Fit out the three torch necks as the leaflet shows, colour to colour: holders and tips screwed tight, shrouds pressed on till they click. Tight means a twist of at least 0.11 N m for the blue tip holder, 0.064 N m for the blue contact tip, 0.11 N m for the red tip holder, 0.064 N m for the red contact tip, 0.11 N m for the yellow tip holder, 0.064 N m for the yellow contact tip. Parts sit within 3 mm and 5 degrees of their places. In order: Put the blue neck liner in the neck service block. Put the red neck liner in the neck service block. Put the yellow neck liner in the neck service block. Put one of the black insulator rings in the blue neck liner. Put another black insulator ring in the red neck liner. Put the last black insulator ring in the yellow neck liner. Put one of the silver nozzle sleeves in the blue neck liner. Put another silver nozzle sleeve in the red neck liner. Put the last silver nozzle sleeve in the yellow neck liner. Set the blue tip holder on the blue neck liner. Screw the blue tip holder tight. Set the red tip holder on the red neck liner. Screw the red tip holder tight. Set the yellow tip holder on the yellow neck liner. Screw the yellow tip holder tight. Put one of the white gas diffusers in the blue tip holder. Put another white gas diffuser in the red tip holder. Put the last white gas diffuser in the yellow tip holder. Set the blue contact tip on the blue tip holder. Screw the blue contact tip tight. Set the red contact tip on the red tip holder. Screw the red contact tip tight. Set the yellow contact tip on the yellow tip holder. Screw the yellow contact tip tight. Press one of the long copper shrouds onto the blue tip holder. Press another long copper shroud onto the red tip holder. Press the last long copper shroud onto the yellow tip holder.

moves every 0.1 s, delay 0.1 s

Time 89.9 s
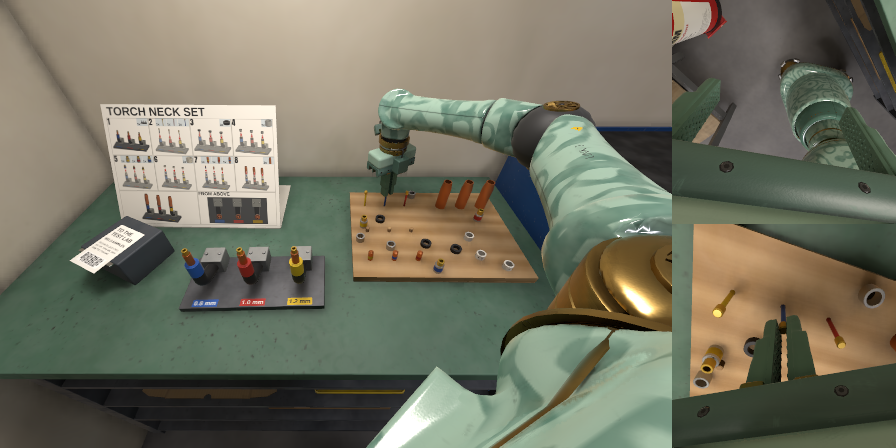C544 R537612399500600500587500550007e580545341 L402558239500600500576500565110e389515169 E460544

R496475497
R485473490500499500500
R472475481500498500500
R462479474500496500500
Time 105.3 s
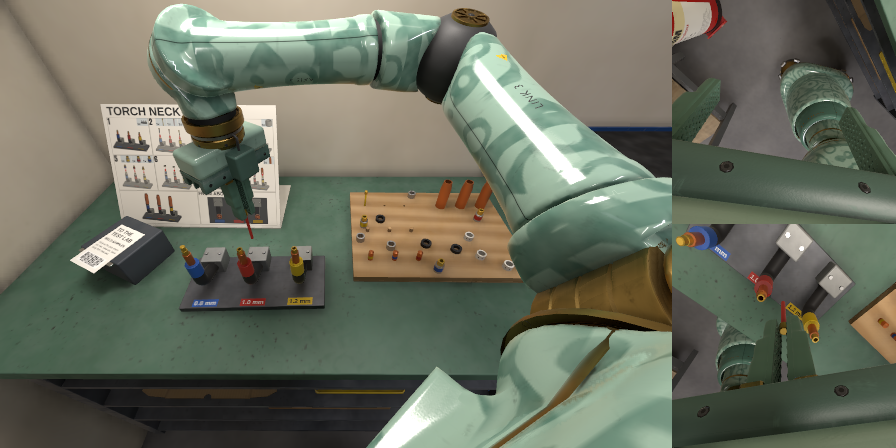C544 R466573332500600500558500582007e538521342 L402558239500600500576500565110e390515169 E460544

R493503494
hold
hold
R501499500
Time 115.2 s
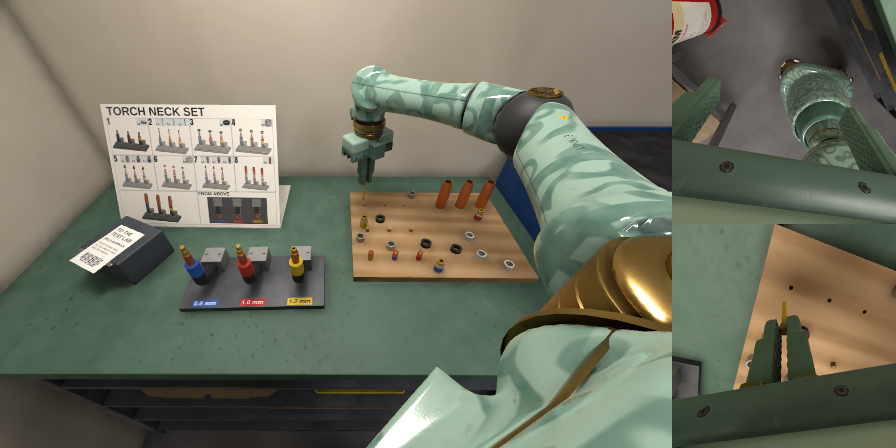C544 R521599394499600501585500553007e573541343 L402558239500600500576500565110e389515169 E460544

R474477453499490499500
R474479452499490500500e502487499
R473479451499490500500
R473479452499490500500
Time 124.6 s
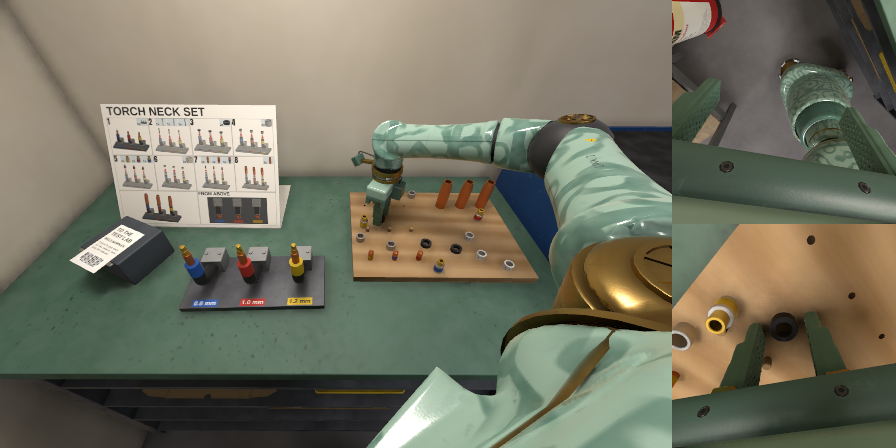C544 R533622384500600500550500586037e586548338 L402558239500600500576500565110e389515169 E460544

hold
R500500499500500500463
hold
hold
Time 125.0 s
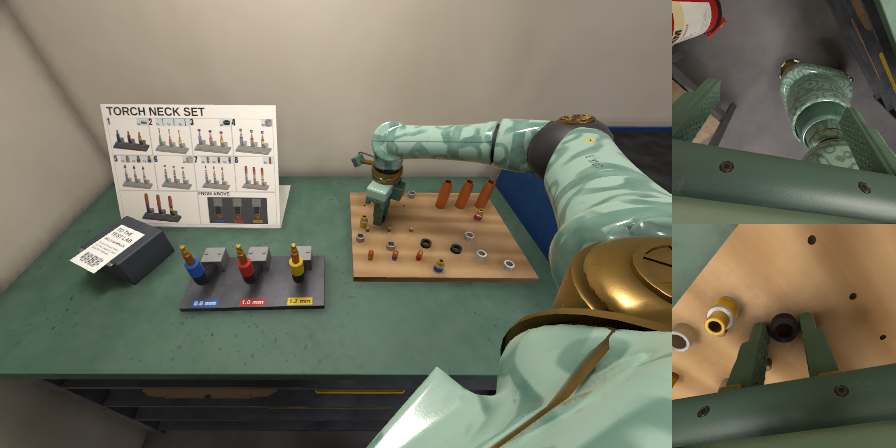C544 R533623384500600500550500586024e586548338 L402558239500600500576500565110e389515169 E460544

R501499500
hold
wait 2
R500494500
R500486500
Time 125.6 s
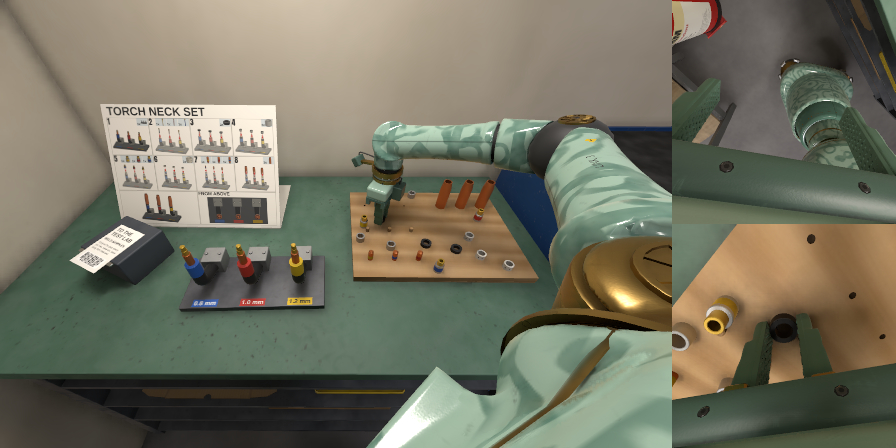C544 R533622384500600500550500586024e586548338 L402558239500600500576500565110e389515169 E460544

R499475499
R495468496
R482469489
R468474482499501500500e487490507
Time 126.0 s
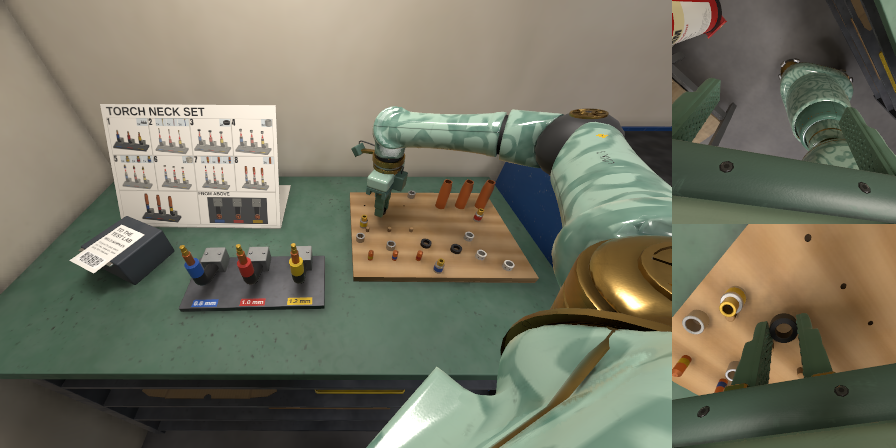C544 R532613383500600501550500586024e588546338 L402558239500600500576500565110e389515169 E460544

R458480476
R455483474500502500500
R455485473
R455486473
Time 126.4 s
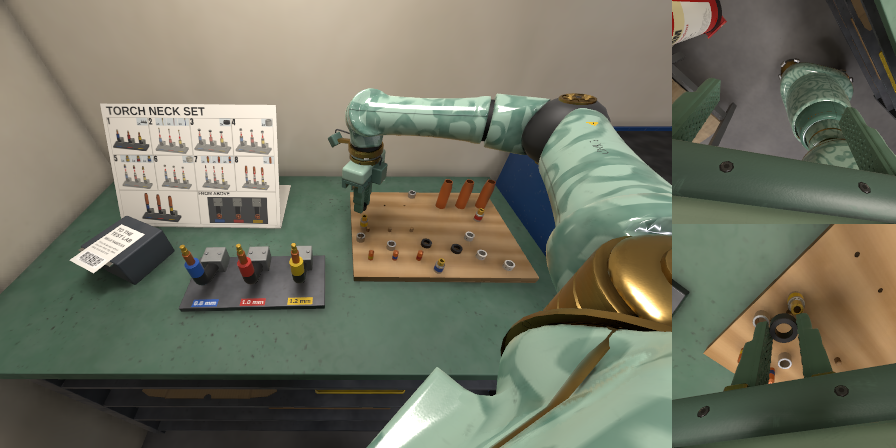C544 R517604374500600500552500586024e581542341 L402558239500600500576500565110e390514169 E460544

R454486473500501501500
R454486474500502501500
R454485474
R454485473499501500500
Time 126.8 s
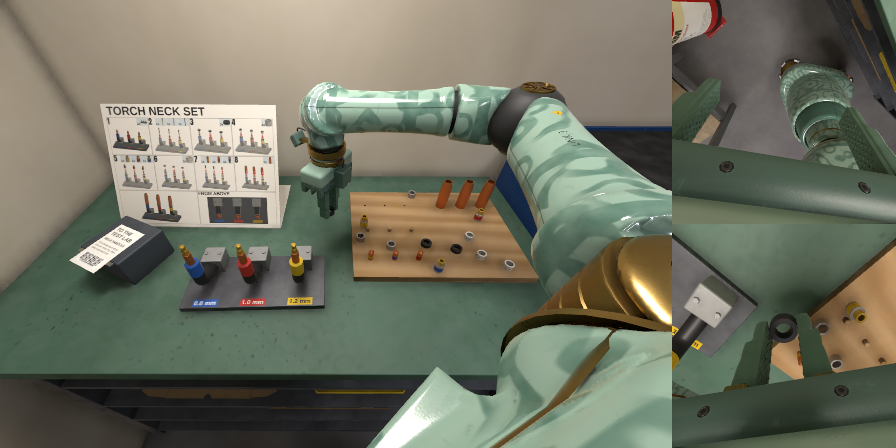C544 R498598363500600500554500584024e568540345 L402557239500600500576500565110e390514169 E460544

R455486474499501500500
R455486474500502501500
R455485474
R455486473500501501500
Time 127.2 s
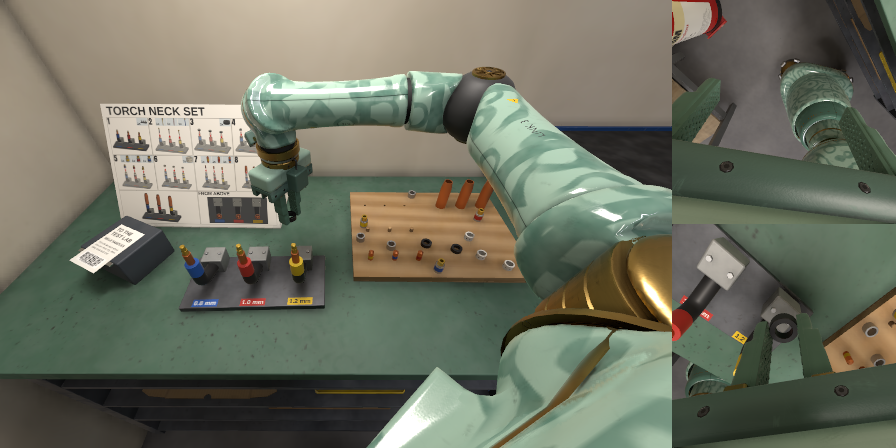C544 R478592352500600499555501583024e551536346 L402558239500600500576500565110e390514169 E460544

R455486473500501501500
R455487474500501501500
R455488474500501501500
R455489473500501501500
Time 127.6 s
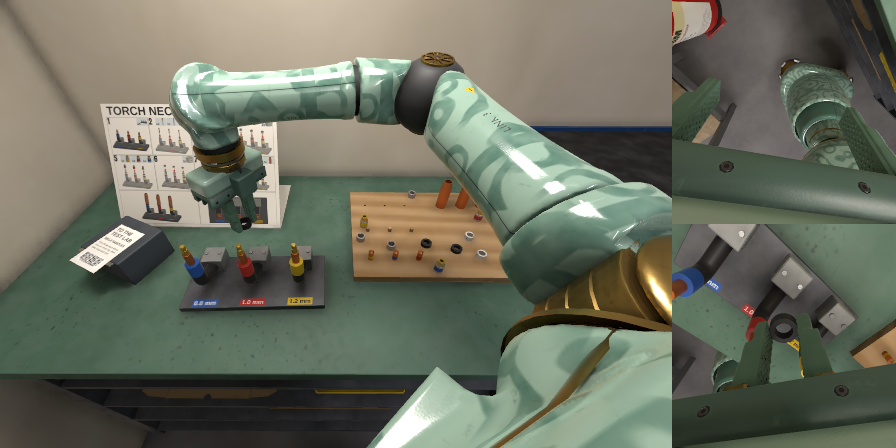C544 R462587342500600499556501583024e533531343 L402558239500600500576500565110e390514169 E460544

R459491476
R465494480
R475499485
R484503491
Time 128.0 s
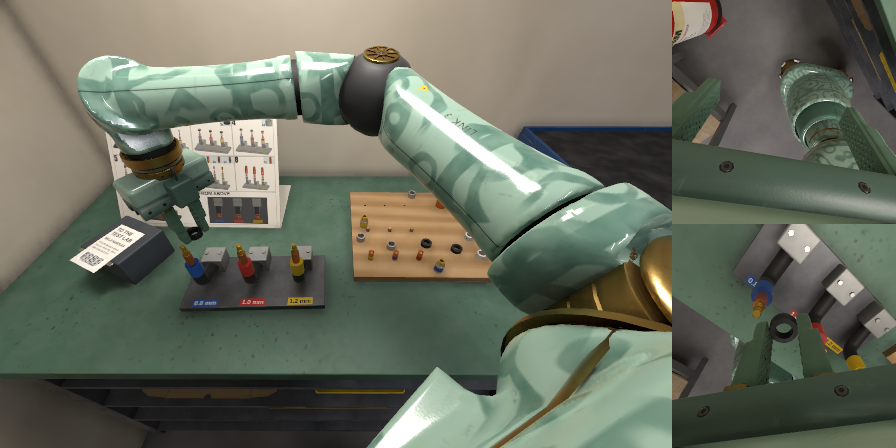C544 R443583330499600499557501582024e516529336 L402558239500600500576500565110e390514169 E460544

R493503496
hold
hold
hold
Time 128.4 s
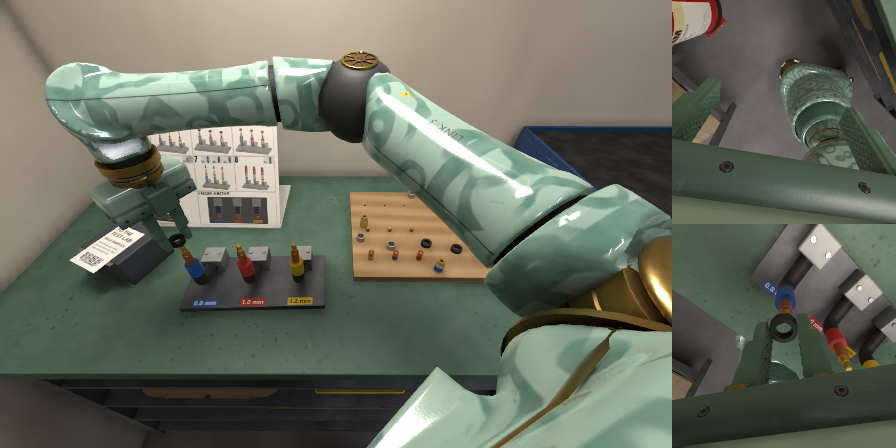C544 R438584328499600499557501582024e511529333 L402558239500600500576500565110e390514169 E460544

hold
R501501500
R501503500
R502507500
R502511500
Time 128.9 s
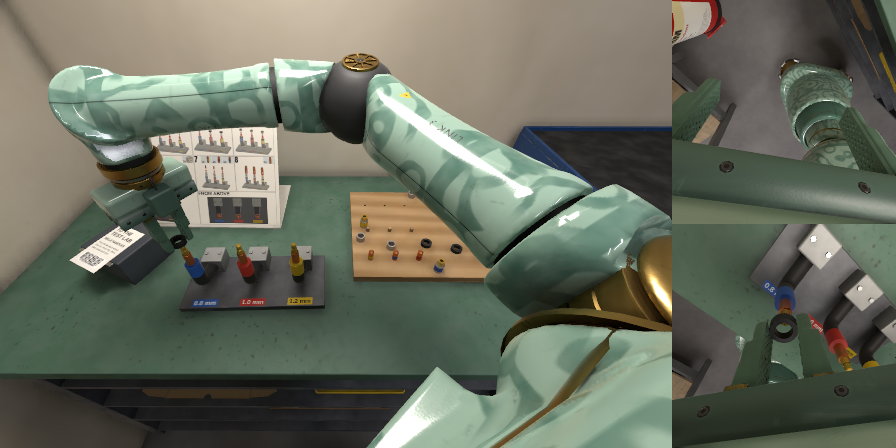C544 R438585328499600499557502582024e511530333 L402558239500600500576500565110e390515169 E460544

R501512500
R500511500
R500509500
R500506500
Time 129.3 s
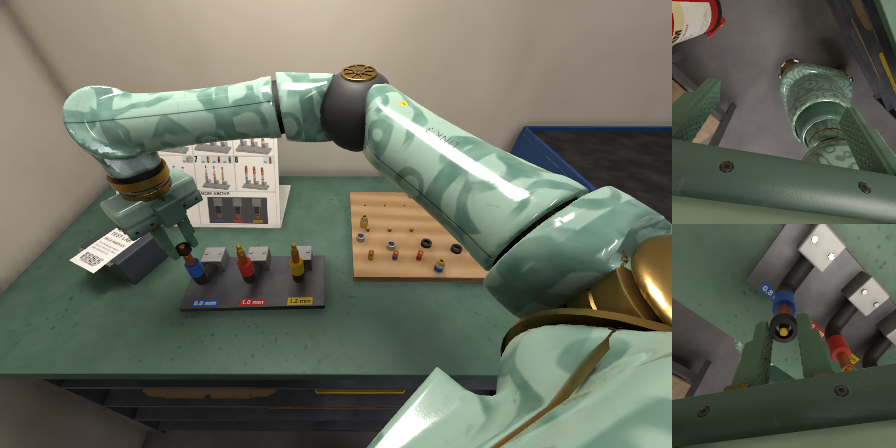C544 R438590328499600499557502582024e512533334 L402558239500600500576500565110e390515169 E460544

hold
R501501500
hold
hold
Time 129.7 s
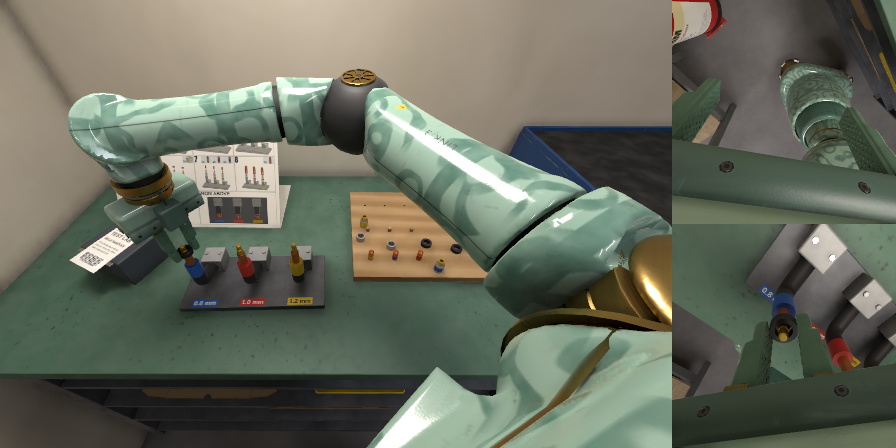C544 R439592328499600499557502582024e512534334 L402558239500600500576500565110e390515169 E460544

R500500499
R500501499
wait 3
R501501500
R501504500
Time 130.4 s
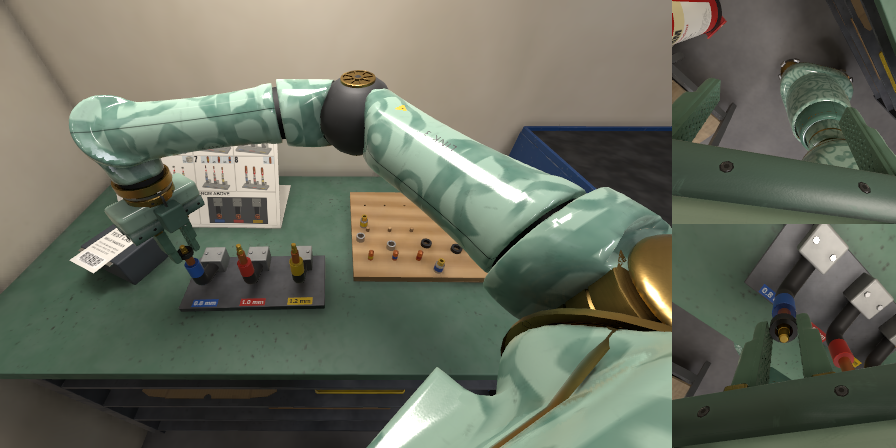C544 R438592328499600499557502582024e512534334 L402558239500600500576500565110e390515169 E460544

R501509500
R500511500
R500511500
R500508500
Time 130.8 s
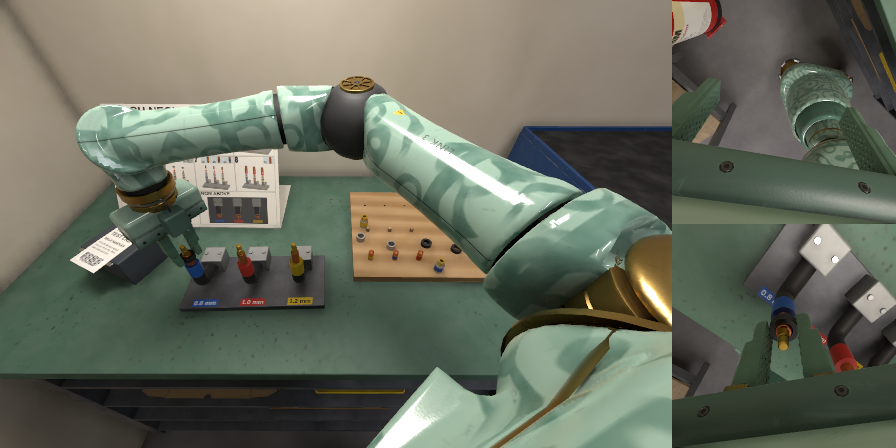C544 R438595328499600499557502582024e512536334 L402558239500600500576500565110e390515169 E460544

R501505499
R501503499
R501502500
hold
